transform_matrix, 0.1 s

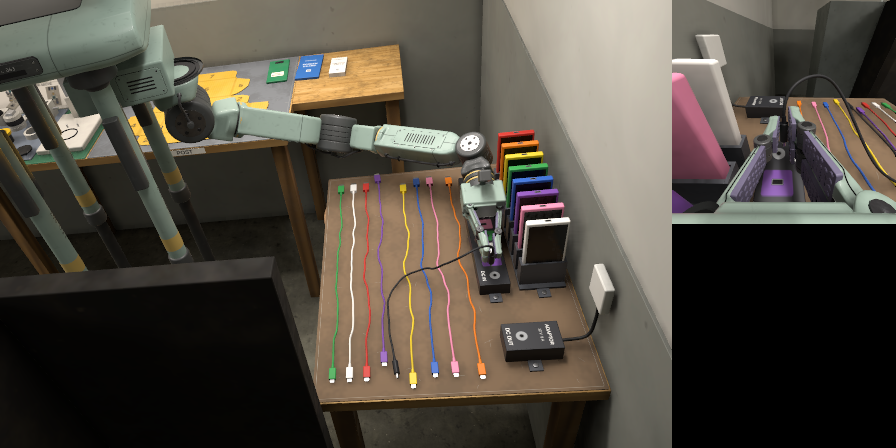R 757 -492 855, -25 -94 -25, -97 25 1, 10. Base. Camera 403 -1226 1665, 7 75 -66, 97 -22 -15
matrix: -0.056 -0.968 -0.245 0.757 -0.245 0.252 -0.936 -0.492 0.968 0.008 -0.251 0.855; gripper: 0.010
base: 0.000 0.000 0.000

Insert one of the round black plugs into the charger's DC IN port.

matrix: -0.056 -0.967 -0.248 0.760 -0.217 0.254 -0.943 -0.498 0.975 0.001 -0.224 0.845; gripper: 0.000
